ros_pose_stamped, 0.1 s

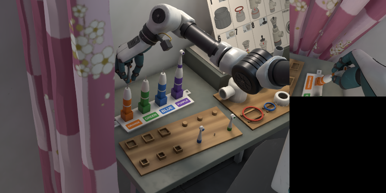R 620 -252 988, -1 1 -100, 71 71 0, 3, tips 14 37 125, 24 55 125, 6 56 126, -10 43 56, -22 42 51. Base. Camera -25 711 1930, 39 -64 -66, -84 -55 4
pose: {position: {x: 0.6198, y: -0.2522, z: 0.9879}, orientation: {x: -0.381, y: -0.924, z: -0.002, w: 0.006}}
gripper: {position: 0.0034}
thumb: {thumb_x: 0.0144, thumb_y: 0.0368, thumb_z: 0.1247}
index: {index_x: 0.0241, index_y: 0.0548, index_z: 0.1254}
middle: {middle_x: 0.0056, middle_y: 0.0557, middle_z: 0.1258}
ring: {ring_x: -0.0103, ring_y: 0.0430, ring_z: 0.0562}
little: {little_x: -0.0219, little_y: 0.0417, little_z: 0.0506}
base: {forward: 0.0000, left: 0.0000, turn_left: 0.000}

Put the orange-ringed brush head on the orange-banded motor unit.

pose: {position: {x: 0.6305, y: -0.2540, z: 0.9785}, orientation: {x: -0.383, y: -0.924, z: -0.002, w: 0.002}}
gripper: {position: 0.0000}
thumb: {thumb_x: 0.0150, thumb_y: 0.0516, thumb_z: 0.1198}
index: {index_x: 0.0224, index_y: 0.0483, index_z: 0.1232}
middle: {middle_x: 0.0054, middle_y: 0.0486, middle_z: 0.1224}
ring: {ring_x: -0.0106, ring_y: 0.0425, ring_z: 0.0558}
little: {little_x: -0.0214, little_y: 0.0413, little_z: 0.0514}
base: {forward: -0.0001, left: -0.0001, turn_left: 0.000}
